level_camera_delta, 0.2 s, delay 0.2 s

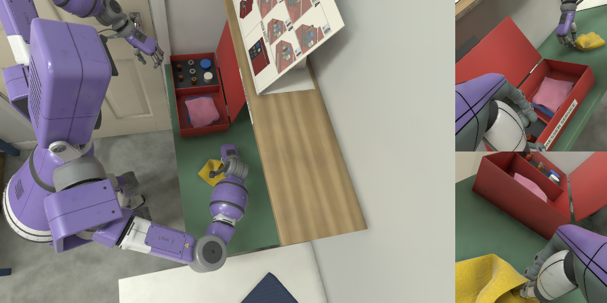R 104 1080 375, 3 100 1, -9 -1 100, 0, tips 15 36 126, 22 49 125, 3 46 125, -13 47 122. L -208 901 699, 5 100 -1, -96 5 26, 31, tips 15 -24 124, 21 -69 125, 4 -70 125, -13 -70 122. Base. Camera 1113, 10 93 36, 99 -11 0

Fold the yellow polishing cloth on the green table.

R500501510500491498500t502522492i499492496m501496498r500500500 L500500500500500500501t500500500i500500500m500501500r500501500 B500500500
